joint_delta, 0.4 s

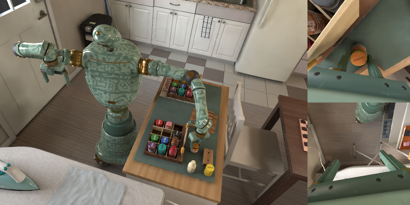R joints 135 56 -89 118 -107 139 -165, 331 -245 337, 0 0 -100, 0 100 0, 110. L joints -51 114 28 68 139 -80 37, 452 594 63, 0 -1 -100, -42 91 -1, 44. Torso joints 361. Base. Camera 1227 353 1149, -71 -3 -70, -11 99 6

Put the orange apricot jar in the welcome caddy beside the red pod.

R500501500501500500500500 L581489487532498433514496 B500500500
